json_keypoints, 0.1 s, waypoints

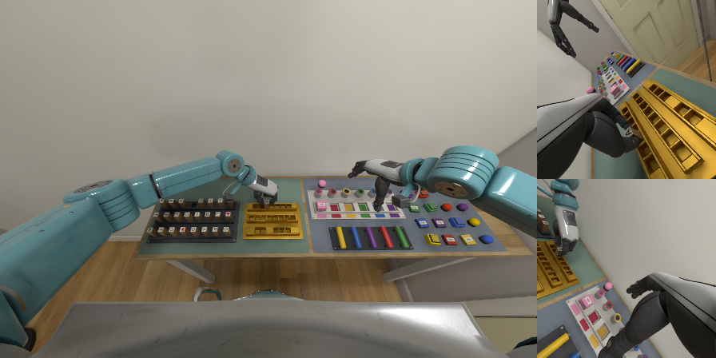R 399 -272 202, 0 -1 -100, 96 30 0, 96, tips 15 -12 123, 21 106 124, 4 106 125. L 445 8 52, 0 0 -100, -1 100 0, 3, tips 16 -34 124, 16 -60 125, 7 -45 63. Base. Head 0 53. Camera 115 0 625, 61 0 -80, 0 -100 0
{"right": {"points": [398.3, -271.3, 321.7, 343.3, -289.0, 201.6, 454.1, -254.8, 201.8], "thumb": [15.0, -12.0, 123.1], "index": [21.2, 105.6, 124.3], "middle": [4.0, 106.3, 125.3]}, "left": {"points": [445.4, 7.6, 171.7, 445.3, 19.5, 51.7, 445.5, -3.6, 51.7], "thumb": [15.8, -34.4, 124.2], "index": [16.0, -60.4, 125.0], "middle": [6.6, -44.9, 63.0]}, "base": [0.0, 0.0, 0.000], "head": [0.001, 0.920]}

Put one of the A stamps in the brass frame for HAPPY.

{"left": {"points": [445.4, 7.7, 170.7, 445.3, 18.4, 50.7, 445.5, -2.5, 50.6], "thumb": [16.8, -34.5, 124.2], "index": [16.0, -59.1, 124.9], "middle": [6.5, -44.0, 63.0]}, "base": [-0.2, -0.1, 0.000], "head": [-0.007, 0.920]}
